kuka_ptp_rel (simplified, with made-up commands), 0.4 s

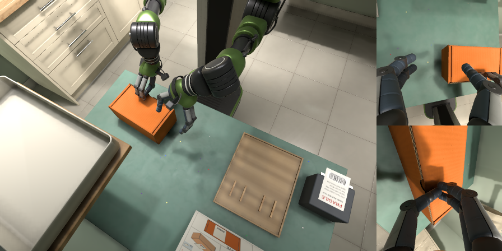R joints -27 -2 103 -1 -99 33, 504 -64 118, 67 -7 -74, 74 -7 67, 0, tips 0 -4 142, 12 5 146, -12 4 146. L joints 1 4 104 53 -89 79, 565 113 190, 42 -21 -88, -17 -97 15, 90, tips 0 54 145, 12 -52 147, -12 -53 147. Torso joints 739. Base. Camera 765 316 753, -33 -23 -91, -48 88 -5

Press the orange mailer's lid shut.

R: PTP_REL {A1 -0.07, A2 -0.56, A3 3.70, A4 -0.03, A5 -3.13, A6 -0.02}
L: PTP_REL {A1 1.33, A2 -2.73, A3 4.71, A4 -9.73, A5 -2.58, A6 -17.25}
L: GRIP(60.3)
L: SET_thumb({thumb_x 0.0, thumb_y -16.9, thumb_z 0.1})
L: SET_index({index_x 0.0, index_y 15.0, index_z 0.2})
L: SET_middle({middle_x 0.0, middle_y 14.2, middle_z -0.1})
